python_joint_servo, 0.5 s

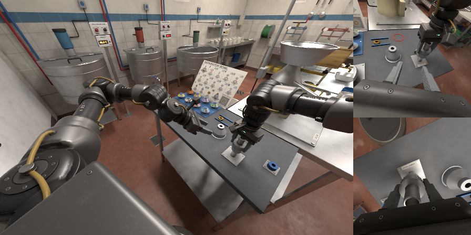R joints 105 -5 -115 69 -70 24 11, 581 -16 98, 0 0 -100, 45 89 0, 57. L joints 87 54 -87 132 -40 -25 -73, 523 140 178, 55 -61 -57, -74 -67 0, 49. Torso joints 746. Base. Camera 121 47 571, 64 42 -65, 55 -84 0
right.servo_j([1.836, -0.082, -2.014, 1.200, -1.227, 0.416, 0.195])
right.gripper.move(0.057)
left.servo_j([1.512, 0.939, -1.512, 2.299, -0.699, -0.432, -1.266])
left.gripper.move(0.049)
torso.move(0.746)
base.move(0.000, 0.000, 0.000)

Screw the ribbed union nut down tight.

right.servo_j([1.829, -0.081, -1.997, 1.194, -1.245, 0.402, 1.269])
right.gripper.move(0.048)
left.servo_j([1.513, 0.939, -1.512, 2.299, -0.700, -0.430, -1.265])
torso.move(0.745)
